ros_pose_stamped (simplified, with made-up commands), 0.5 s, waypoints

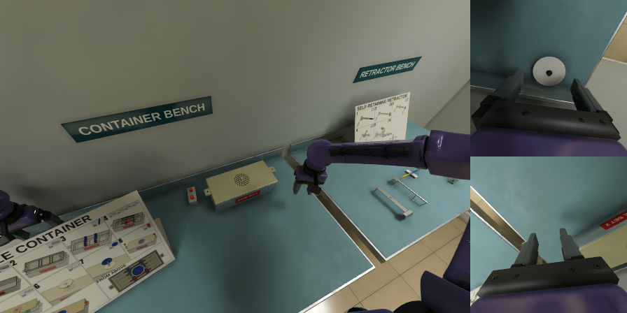R 489 -306 952, 0 0 -100, 13 99 0, 44. L 443 671 894, 5 2 -100, -34 94 0, 94. Base. Camera 130 -7 1538, 69 -6 -72, -9 -100 0
right_pose: {position: {x: 0.4885, y: -0.3064, z: 0.9522}, orientation: {x: 0.063, y: 0.998, z: 0.001, w: 0.001}}
right_gripper: {position: 0.0443}
left_pose: {position: {x: 0.4434, y: 0.6709, z: 0.8937}, orientation: {x: -0.171, y: 0.985, z: 0.005, w: 0.025}}
left_gripper: {position: 0.0940}
base: {forward: 0.0000, left: 0.0000, turn_left: 0.000}

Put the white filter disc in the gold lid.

right_pose: {position: {x: 0.4885, y: -0.3065, z: 0.9521}, orientation: {x: 0.063, y: 0.998, z: 0.000, w: 0.000}}
left_pose: {position: {x: 0.4476, y: 0.6746, z: 0.8480}, orientation: {x: -0.171, y: 0.985, z: 0.002, w: 0.025}}
